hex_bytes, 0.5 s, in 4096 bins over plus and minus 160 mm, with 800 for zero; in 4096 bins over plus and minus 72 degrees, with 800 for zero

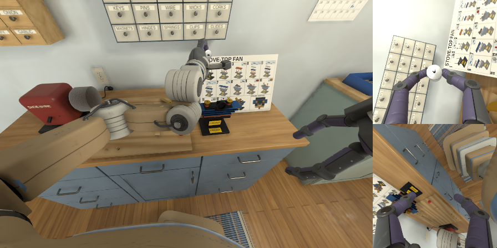R 228 224 135, -22 94 25, -58 8 -81, 79, tips 0 -48 146, 0 48 147. L 69 150 465, 31 5 95, 24 96 -13, 25, tips 0 20 145, 0 -21 147. Base. Head 11 47. Camera 490, 0 73 69, 100 0 0

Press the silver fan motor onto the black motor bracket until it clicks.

7A37B68148267D96F55F38008008008008008008C795D76181083E82FEB2800800800800800800800800800800800
